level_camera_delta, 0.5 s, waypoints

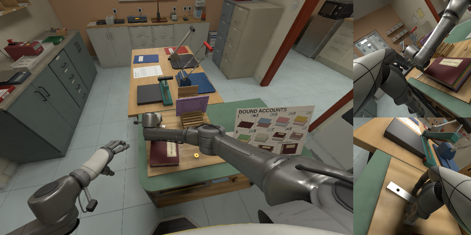R -139 730 578, 1 100 5, 13 -5 99, 18, tips 16 27 121, 17 75 123, 7 47 80, -11 44 71. L -239 539 245, 16 89 42, -32 45 -83, 104, tips 9 10 133, 25 -112 135, 6 -113 135, -11 -113 131. Base. Head -10 48. Camera 1603, 0 74 67, 100 0 0

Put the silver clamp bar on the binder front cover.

R501502500500500500492t501504501i501493500m500500500r500500499 L500500500500500500500 B500500500 E499500
